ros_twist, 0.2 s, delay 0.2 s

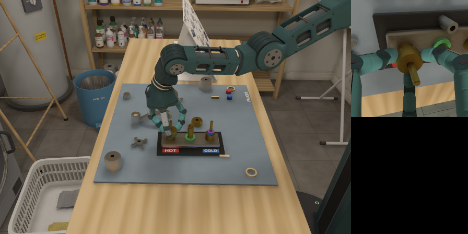R 585 276 70, -23 7 -97, -93 26 24, 34, tips 0 -26 151, 22 13 151, -20 12 151. Base. Camera 390 1001 680, 19 -78 -60, -97 -25 1

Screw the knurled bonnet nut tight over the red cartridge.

twist: {linear: {x: -0.003, y: -0.003, z: -0.001}, angular: {x: -0.04, y: -0.01, z: -2.10}}
gripper: {position: 0.019}
thumb: {thumb_x: 0.000, thumb_y: 0.000, thumb_z: 0.000}
index: {index_x: 0.000, index_y: 0.000, index_z: 0.000}
middle: {middle_x: 0.000, middle_y: 0.000, middle_z: 0.000}
cmd_vel: {linear: {x: 0.000, y: 0.000}, angular: {z: 0.00}}
